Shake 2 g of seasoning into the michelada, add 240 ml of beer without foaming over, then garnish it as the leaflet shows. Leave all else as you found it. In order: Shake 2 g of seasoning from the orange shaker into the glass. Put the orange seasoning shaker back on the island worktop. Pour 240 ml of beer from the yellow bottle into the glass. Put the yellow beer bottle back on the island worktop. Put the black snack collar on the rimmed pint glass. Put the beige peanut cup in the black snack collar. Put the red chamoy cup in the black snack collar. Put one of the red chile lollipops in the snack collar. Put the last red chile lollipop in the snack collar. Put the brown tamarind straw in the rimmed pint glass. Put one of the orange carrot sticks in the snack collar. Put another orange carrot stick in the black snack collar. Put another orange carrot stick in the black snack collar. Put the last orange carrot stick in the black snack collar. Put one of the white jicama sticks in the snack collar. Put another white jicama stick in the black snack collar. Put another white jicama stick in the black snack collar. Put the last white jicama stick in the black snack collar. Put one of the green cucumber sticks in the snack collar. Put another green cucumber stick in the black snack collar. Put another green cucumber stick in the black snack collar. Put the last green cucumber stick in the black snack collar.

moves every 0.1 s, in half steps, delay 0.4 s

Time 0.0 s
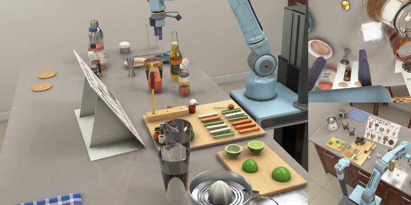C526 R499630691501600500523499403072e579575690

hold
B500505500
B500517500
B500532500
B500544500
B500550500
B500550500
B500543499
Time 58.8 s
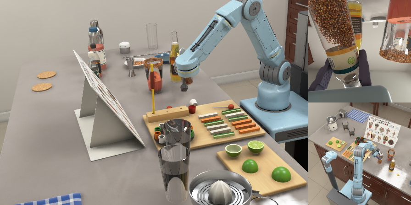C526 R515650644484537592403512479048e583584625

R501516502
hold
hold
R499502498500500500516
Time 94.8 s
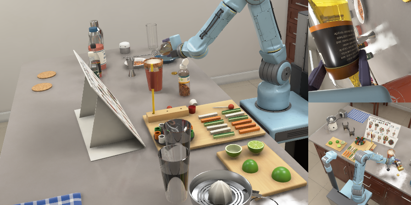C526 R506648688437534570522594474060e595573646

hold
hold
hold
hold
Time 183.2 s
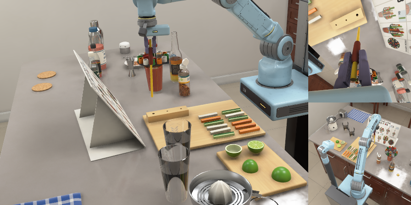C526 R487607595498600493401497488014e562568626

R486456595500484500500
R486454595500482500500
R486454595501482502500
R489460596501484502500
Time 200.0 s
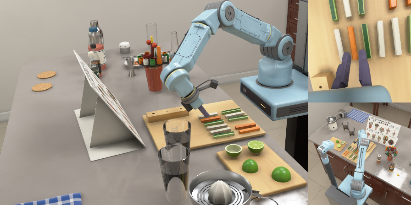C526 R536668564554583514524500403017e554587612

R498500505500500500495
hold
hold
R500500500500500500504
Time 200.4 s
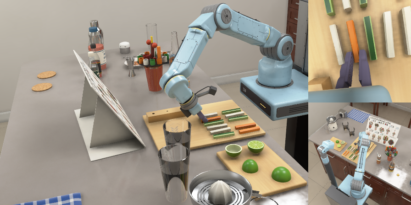C526 R535673565554583513523500403012e552590612

hold
hold
hold
hold
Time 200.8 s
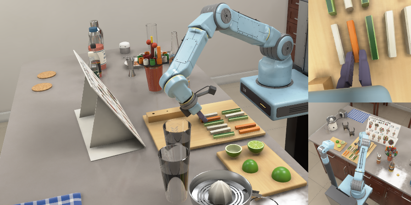C526 R535673565554583513523500403011e552590612

R500478500501502502500
R496456505503506505500
R481442523509514518500
R464442543517524529500
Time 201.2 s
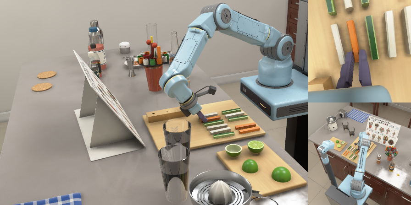C526 R535673565554583513523500403011e552590612

R452444560523528536500
R445450569524530537500
R439452574524532537500
R438452577524532537500
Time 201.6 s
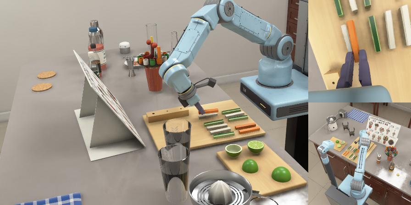C526 R531662570545588514512509401011e557580615

R440452576524530537500
R440452576524530537500
R440450576522530538500
R440450576522530538500
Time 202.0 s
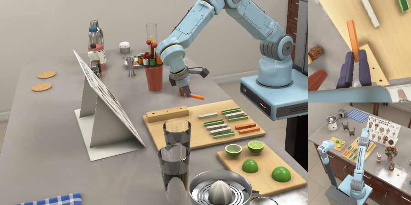C526 R517650588521595523480528406011e564569620

R440448576524530537500
R440446576524530537500
R442446575523530536500
R444444574524530537500
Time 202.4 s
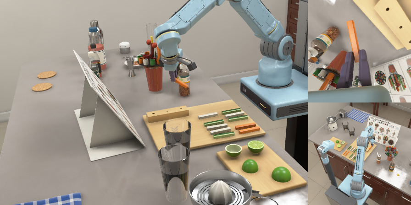C526 R504640605502593537451533419011e569564622

R442444575524530537500
R444444574524530537500
R443448577524532537500
R447456577522530538500
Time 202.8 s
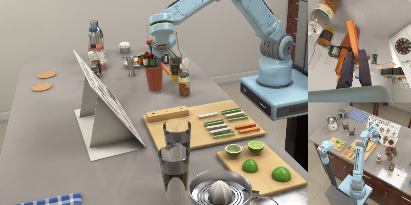C526 R493629619489585552429530436011e571563622

R453472578524530537500
R460488570522528534500e473526496
R473506548518520527500
R487516527511512517500
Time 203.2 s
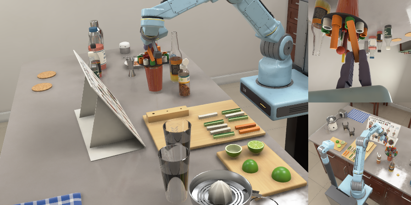C526 R481618636482570569410516459011e568566620

R497514508505506509500
R498506501
hold
R500500500
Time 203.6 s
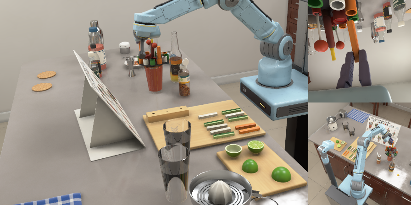C526 R475618647481557580403502476011e563571619

R500502500
R502508499
R501516497498500501500
R501520497
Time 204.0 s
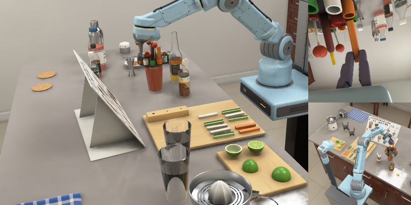C526 R475619647481556581403501477011e563572619

R500522500
R500522500
R500522500
R500514500
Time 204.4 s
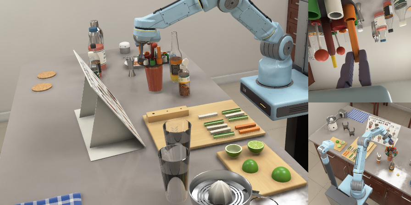C526 R475622647481557580403500477011e563572618

hold
hold
hold
R500500500500500500510
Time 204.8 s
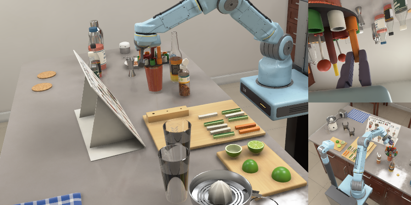C526 R475626647481556580403500477011e562573618

R499500498500500500506
hold
hold
hold
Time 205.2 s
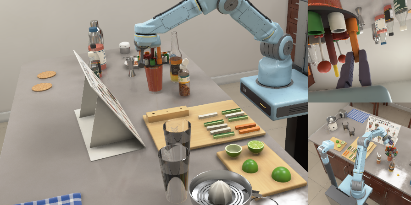C526 R475626647481557580403500477012e562573618

R497500499
hold
hold
hold
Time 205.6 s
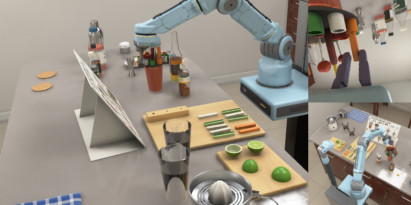C526 R475626647481557580403500477017e562573618

R504488482
R511476461498498496500
R528478436490490485500
R547492422484480472500
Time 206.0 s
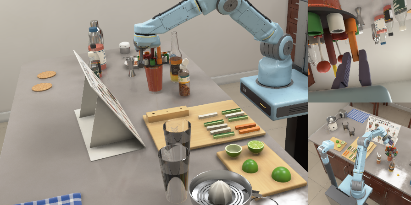C526 R475626647481557580403500477017e561574618

R562510414480476465500
R571526414477474464500
R572534418477474464500
R576534420476474463500
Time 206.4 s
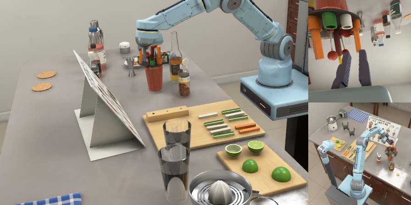C526 R480622634481564575405508469017e566570616

R577536418476474463500
R577538418479474464500
R578538419479474464500
R576538420477474464500
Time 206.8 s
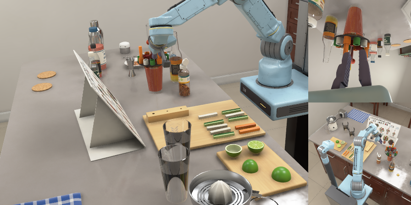C526 R496629616487580559418525449017e573564617

R576534420477474464500
R578534419477474464500
R578536419477476464500
R579536421477476464500
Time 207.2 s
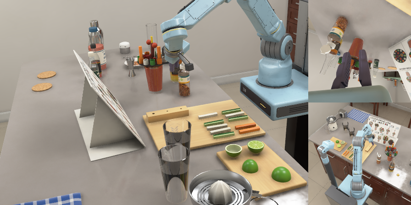C526 R515637596501591542441535427017e577562617

R578534419476474463500
R578534419478474462500
R579534421479474464500
R579534421477474464500
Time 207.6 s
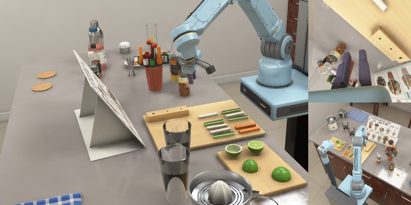C526 R532645579519594528466533412017e576563615

R579534421477474464500
R577536422476474463500
R575542428475474461500e465556471
R566548437476474463500e461562473
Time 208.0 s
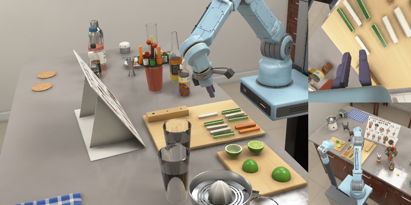C526 R546651563537591520489525404017e573569610

R543546462481480472500
R521542485487486480500
R504524498
R500508500498498496500
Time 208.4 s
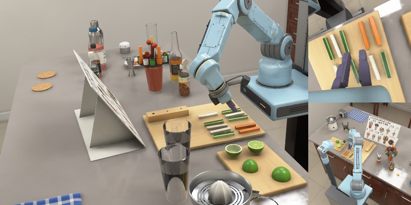C526 R563660547560579514516505401017e566580604

hold
hold
hold
hold
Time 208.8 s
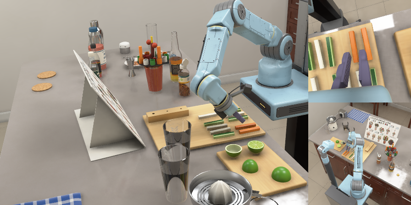C526 R565665546564576513521500402017e563586602

R494516505
R488532511500502500500
R488540508
R493536504500500500492
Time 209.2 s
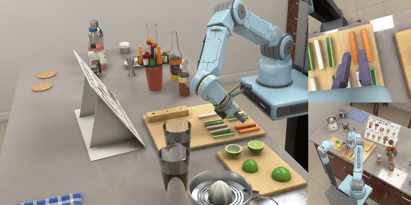C526 R565665546564576513521500402017e563586602

R497522504
R498508505
R498502505499502503495
hold
